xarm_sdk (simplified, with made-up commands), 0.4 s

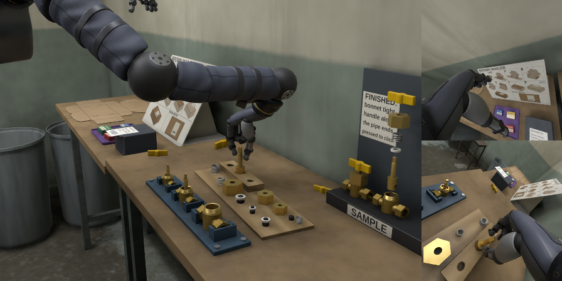R 352 -539 77, 2 5 -100, 34 94 6, 13, tips 15 27 125, 15 67 125, 7 43 74, -10 40 66, -21 39 59. L 580 -94 427, 0 0 -100, -100 0 0, 96, tips 15 12 123, 21 -106 124, 4 -106 125, -13 -107 122, -28 -104 102. Base. Camera -624 -1000 448, 83 47 -30, 48 -88 -3
right.set_servo_cartesian([351.6, -538.8, 77.1, 176.6, 0.3, 160.1])
right.set_gripper_position(117)
right.move_thumb(14.9, 26.8, 124.6)
right.move_index(15.1, 66.8, 125.3)
right.move_middle(6.5, 43.3, 73.9)
right.move_ring(-9.8, 39.9, 65.5)
right.move_little(-21.4, 38.8, 59.5)
left.set_servo_cartesian([580.2, -93.6, 427.4, 180.0, 0.0, -90.0])
left.set_gripper_position(850)
left.move_thumb(15.1, 12.0, 123.1)
left.move_index(21.1, -105.7, 124.2)
left.move_middle(4.0, -106.2, 125.3)
left.move_ring(-12.5, -106.9, 121.6)
left.move_little(-28.1, -104.4, 102.2)
base.move(0.0, 0.0, 0.0)

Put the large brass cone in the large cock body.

right.set_servo_cartesian([351.7, -538.7, 77.1, 176.6, 0.2, 160.1])
right.set_gripper_position(21)
right.move_thumb(15.0, 35.3, 124.6)
right.move_index(15.2, 59.2, 125.4)
right.move_middle(5.7, 43.5, 73.8)
right.move_ring(-9.9, 40.0, 65.7)
right.move_little(-21.2, 38.8, 59.5)
left.set_servo_cartesian([580.3, -93.5, 427.3, 180.0, 0.0, -90.0])
